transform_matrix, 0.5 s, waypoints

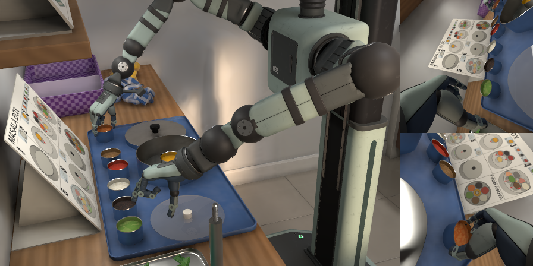R 596 -272 39, 5 -9 -99, 86 51 0, 35, tips 12 7 105, 13 72 105, 5 37 62, -9 34 55. L 562 282 112, 34 4 -94, -75 61 -24, 47, tips 13 2 104, 13 -80 105, 5 -36 62, -8 -34 55. Base. Camera 690 1056 655, -26 -86 -44, -95 31 -4
right matrix: -0.503 0.863 0.051 0.596 0.858 0.505 -0.093 -0.272 -0.106 -0.003 -0.994 0.039; gripper: 0.035; thumb: 0.012 0.007 0.105; index: 0.013 0.072 0.105; middle: 0.005 0.037 0.062; ring: -0.009 0.034 0.055
left matrix: -0.564 -0.753 0.339 0.562 -0.790 0.612 0.043 0.282 -0.240 -0.244 -0.940 0.112; gripper: 0.047; thumb: 0.013 0.002 0.104; index: 0.013 -0.080 0.105; middle: 0.005 -0.036 0.062; ring: -0.008 -0.034 0.055
base: 0.000 0.000 0.000

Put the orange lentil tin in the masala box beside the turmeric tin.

right matrix: -0.502 0.863 0.051 0.597 0.858 0.505 -0.093 -0.273 -0.106 -0.003 -0.994 0.055; gripper: 0.019; thumb: 0.014 0.019 0.104; index: 0.014 0.061 0.105; middle: 0.005 0.037 0.056; ring: -0.009 0.034 0.051
left matrix: -0.564 -0.752 0.340 0.562 -0.790 0.611 0.042 0.282 -0.240 -0.245 -0.939 0.112; thumb: 0.013 0.001 0.104; middle: 0.005 -0.037 0.063; ring: -0.008 -0.033 0.056
